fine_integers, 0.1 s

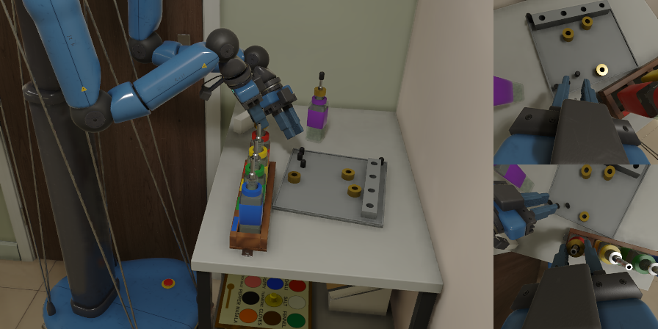R 428 56 185, 34 26 -90, 62 -79 0, 33. L 489 183 97, 61 -27 -74, -41 -91 0, 26. Base. Camera 771 -1067 807, -27 80 -54, 94 33 2
42782,5555,18485,-27744,-9564,-6197,3273,48921,18270,9710,27407,-5913,10521,2567,0,0,0

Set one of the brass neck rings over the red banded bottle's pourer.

42818,5585,18271,-27778,-9579,-6127,4473,48982,18315,9687,27407,-5911,10512,2566,8,16,1
